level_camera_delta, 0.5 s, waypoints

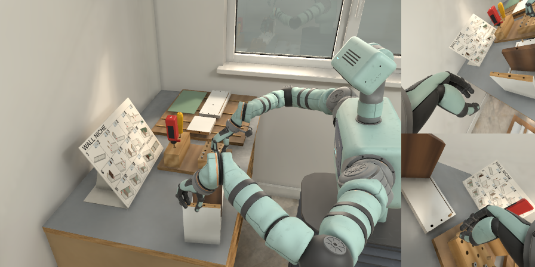R 67 790 1125, 0 100 0, -99 0 -14, 0, tips 13 33 104, 21 45 105, 5 46 104. L -36 647 672, 0 100 0, 82 0 -57, 20, tips 12 -23 104, 20 -55 105, 6 -56 106. Base. Camera 912, -1 52 85, 100 2 0

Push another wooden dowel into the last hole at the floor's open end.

R498551445500497500501t500502499i499499500m500500500 L500500499500500500501t500500500i500500500m500500500 B500500500
